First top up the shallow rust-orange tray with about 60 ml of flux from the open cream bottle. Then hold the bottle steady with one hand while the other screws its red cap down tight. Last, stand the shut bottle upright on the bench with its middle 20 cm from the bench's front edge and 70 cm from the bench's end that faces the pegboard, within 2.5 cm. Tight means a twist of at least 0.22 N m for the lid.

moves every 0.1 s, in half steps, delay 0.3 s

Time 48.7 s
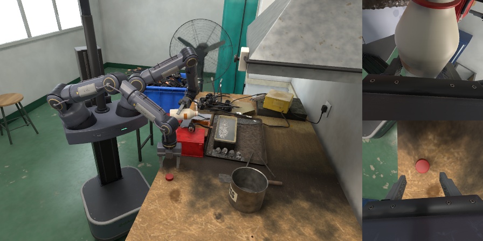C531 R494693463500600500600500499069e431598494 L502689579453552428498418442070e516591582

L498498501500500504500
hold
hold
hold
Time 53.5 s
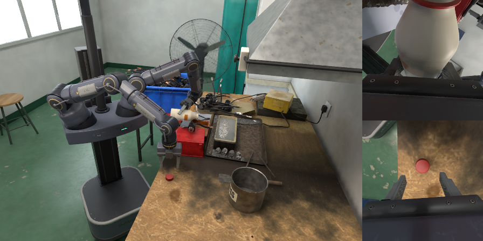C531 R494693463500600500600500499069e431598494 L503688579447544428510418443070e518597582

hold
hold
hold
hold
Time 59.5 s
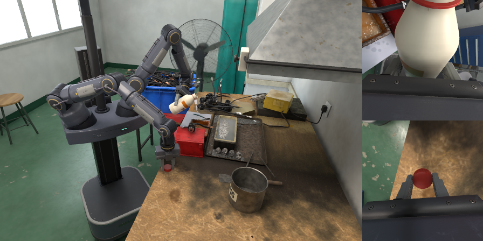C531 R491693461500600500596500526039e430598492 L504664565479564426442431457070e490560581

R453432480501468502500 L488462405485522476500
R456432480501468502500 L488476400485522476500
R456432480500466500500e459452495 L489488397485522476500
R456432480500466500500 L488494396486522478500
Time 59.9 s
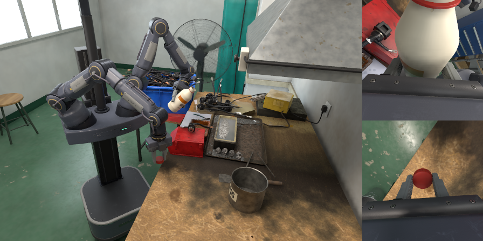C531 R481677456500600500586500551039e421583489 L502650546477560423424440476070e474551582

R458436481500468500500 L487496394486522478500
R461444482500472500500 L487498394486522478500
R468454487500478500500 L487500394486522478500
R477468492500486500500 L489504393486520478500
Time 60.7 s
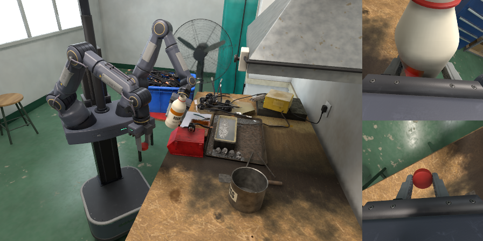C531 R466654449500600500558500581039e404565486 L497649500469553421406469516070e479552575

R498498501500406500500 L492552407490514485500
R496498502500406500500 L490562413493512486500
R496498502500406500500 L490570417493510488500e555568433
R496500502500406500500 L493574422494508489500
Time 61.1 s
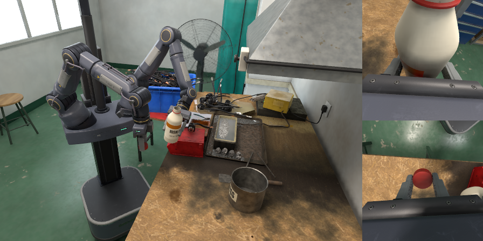C531 R466653449500600500499500600039e401566481 L495656477465551421406484531070e490559562

R498498501500406500500 L495578426495506491500
R497498499500406500500 L493578427495506491500
R497498499500406500500e492506481 L493580436495506491500
R496500502500406500500 L495584453496504493500
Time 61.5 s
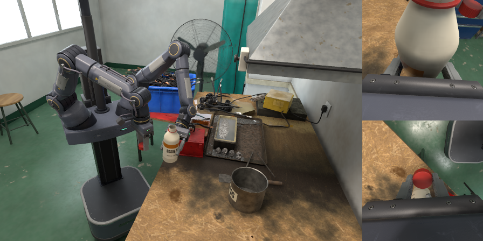C531 R466653449500600500433500574039e398567476 L493671459463550422408493540070e502573547

R505500502500420500500 L496582471498502496500
R521500500502452499500 L499570489499500498500
R541500501502472499500 L502552499
R566500501499472498500 L501536502
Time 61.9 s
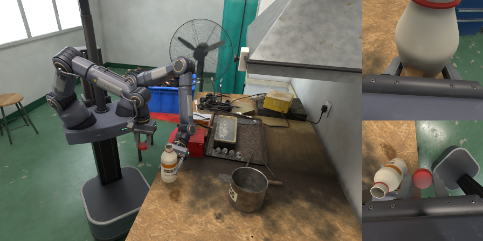C531 R466653449499600500401499514039e396568472 L492689446462550422410499544070e508590534

R584502501499466498500 L499522503
R588504499500466500500
R577512500500464500500
R552532500499466498500
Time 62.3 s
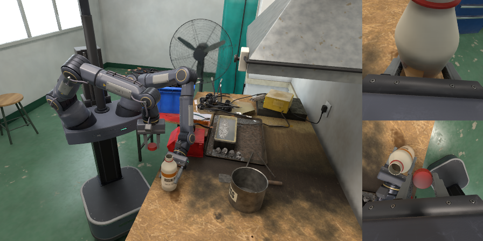C531 R478654449500600500401500487039e403575470 L492699445462550422410500544070e511601530

R528540501499472498500
R509534500499482498500
R500518500499490498500
R496508500
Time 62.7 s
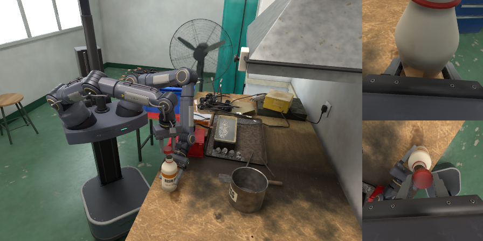C531 R493659449499600500408499462039e418592473 L492700445462550422410500544070e512602530

hold
hold
R489486501
R480474501
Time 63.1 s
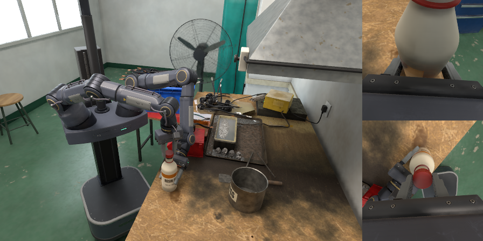C531 R494663449500600500411500455039e419595473 L492700445462550422410500544070e512602530

R460468501
R437468501
R420472502 L497484504
R413480503 L500464509
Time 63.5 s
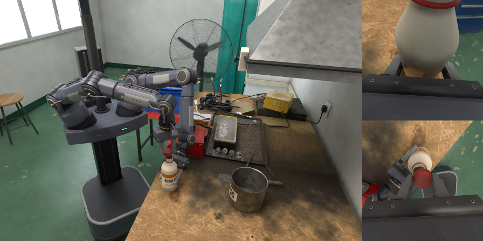C531 R491660449500600500410500456039e417592472 L492700445462550422410500544070e512602530

R418486503 L504438516
R436490502 L505422527501500502500
R455492501 L507414544503496505500
R474494502 L503416557504494507500
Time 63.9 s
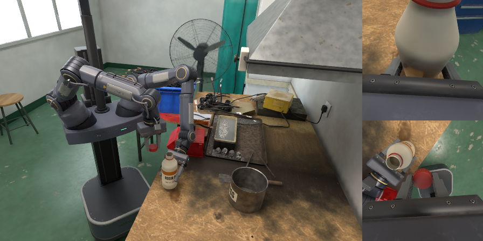C531 R474655449500600500410500456039e403576469 L493695447462550422410500544070e511599531

R488496502 L502416564505492509500
L502420564505492509500
L506422567505492509500
L505424570506490511500
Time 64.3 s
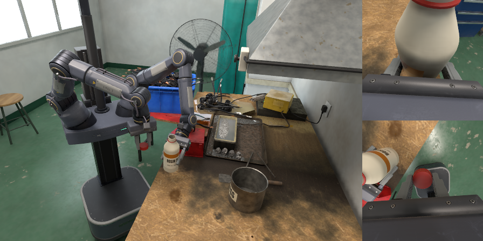C531 R466653449500600500410500456039e394570468 L494676457463550422409495540070e507582541

L504430577507488512500
L504438584507488514500
L506450589510486515500
L507460596512482519500
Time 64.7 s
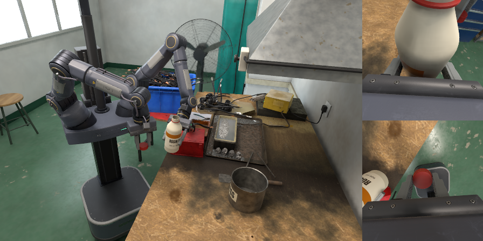C531 R466653449500600500410500456039e394570468 L496660472465551421406487533070e497566555

L507470598511480521500
L508480602511480521500
L508490605514478522500
L508496605515478524500
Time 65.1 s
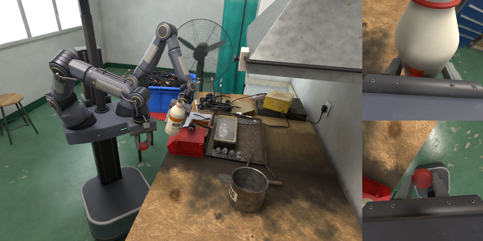C531 R466653449500600500410500456039e394570468 L497650492469553421406473519070e485555569

L508500605515478524500
L508502605515478524500
L508504605512478523500
L509510604512476523500
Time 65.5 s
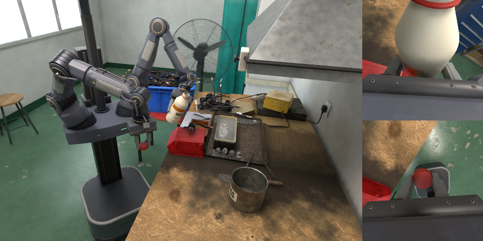C531 R466653449500600500410500456039e394570468 L499648515473555421410456500070e475551578

L509520604515476524500
L507530600515478524500
L508544597515478524500
L507554591515478524500
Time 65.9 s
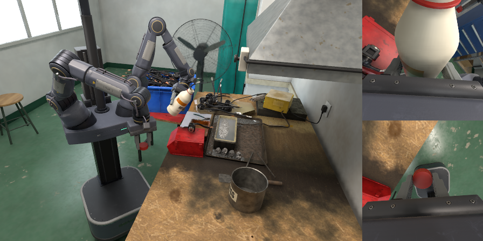C531 R466653449500600500410500456039e394570468 L502650540477559422423440477070e472550582

L505564583514478522500
L503574580513478520500
L503578575513480520500
L504576568512482519500
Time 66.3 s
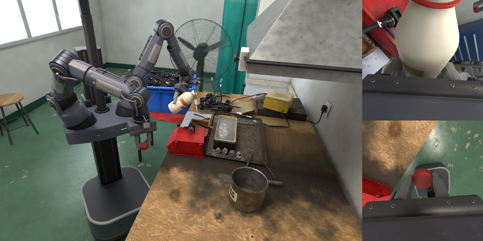C531 R466653449500600500410500456039e394570468 L503659557479562425438432461070e480554581

L503568557510484515500
L502556546509486513500
L499536532506490508500
L499520519505496504500
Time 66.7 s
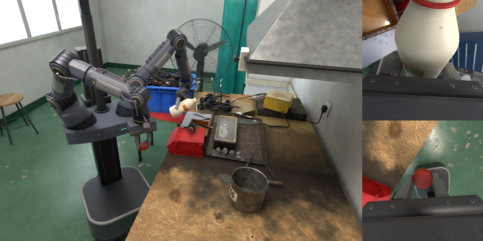C531 R466653449500600500410500456039e394570468 L505676573480566427455428447070e498567583

L497508508
L498500501
hold
hold
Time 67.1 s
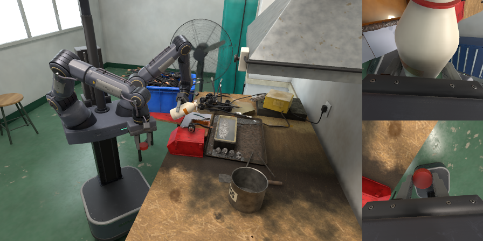C531 R466653449500600500410500456039e394570468 L505684579481567429463428442070e505575585

L496500500498498505500
L491504500500498513500
L489512501500500521500
L489514501499502528500
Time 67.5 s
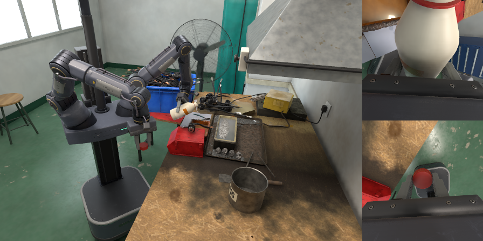C531 R466653449500600500410500456039e394570468 L505684579480567429464427442070e506576585

L487512500499500532500
L488508499499500532500
L491506500499500532500
L496504500499500532500
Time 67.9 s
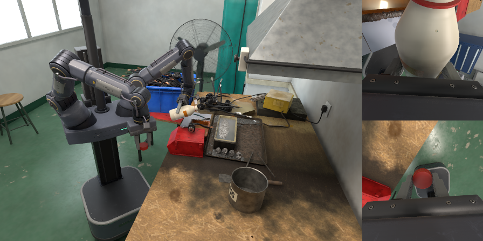C531 R466653449500600500410500456039e394570468 L503687579468562428477422442070e510581584

L498502501500500530500
L498500501500500525500
L498498501500500521500
L500498500500500518500
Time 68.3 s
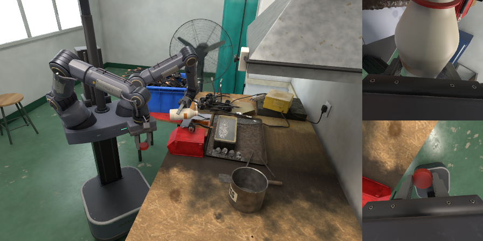C531 R466653449500600500410500456039e394570468 L502688579454552428497418443070e515590583

L500498500500500513500
L498498501499500507500
L498498501499500503500
hold
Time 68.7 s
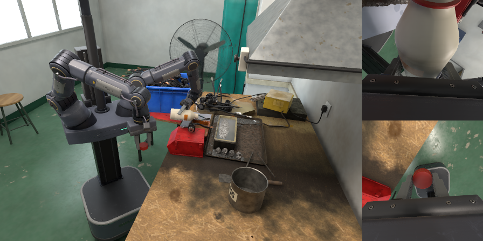C531 R466653449500600500410500456039e394570468 L503688579447545428510419442070e518596582

hold
hold
hold
hold
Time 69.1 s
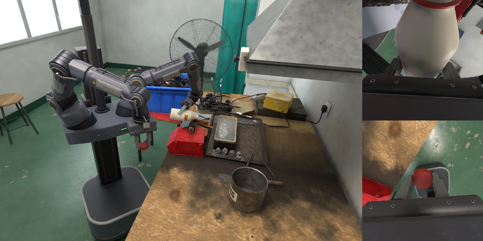C531 R466653449500600500410500456039e394570468 L503688579445543428512419443070e519598581

hold
hold
hold
hold
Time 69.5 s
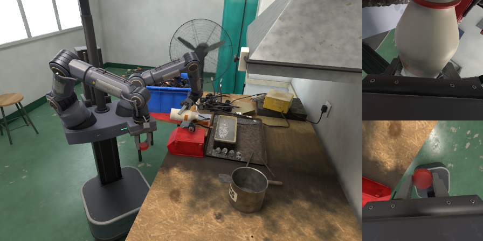C531 R466653449500600500410500456039e394570468 L503688579446543428512419443070e519598581

hold
hold
hold
hold
